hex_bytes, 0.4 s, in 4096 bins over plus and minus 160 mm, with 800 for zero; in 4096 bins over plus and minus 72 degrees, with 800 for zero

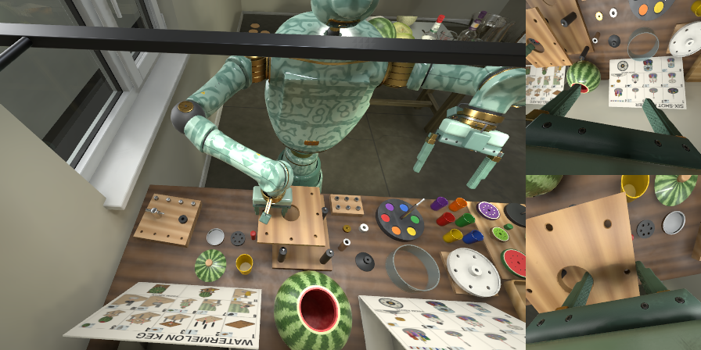R 33 694 331, -1 100 1, -100 -1 4, 74. L 441 456 316, -19 87 -46, 92 -1 -39, 110. Base. Camera 877, 1 83 56, 100 -1 0

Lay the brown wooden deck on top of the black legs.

9655B98908047FF7FB73E800800800800800800000800800800
